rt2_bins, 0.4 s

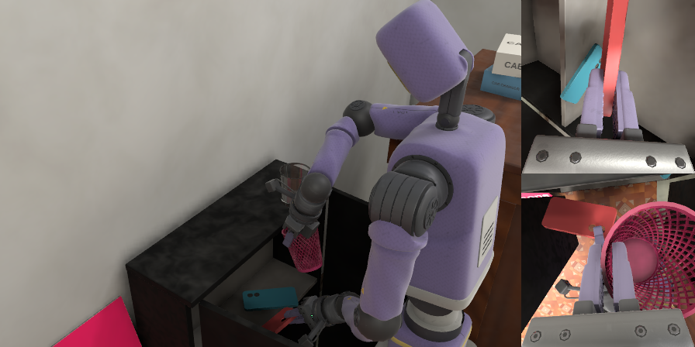R 339 49 815, 35 -1 -94, 1 -100 2, 7. L 311 77 605, 80 10 -59, 59 4 81, 8. Camera -188 870 1584, 51 -69 -52, -80 -59 -1

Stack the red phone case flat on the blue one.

0 128 129 126 129 129 127 237 128 128 128 128 128 128 255
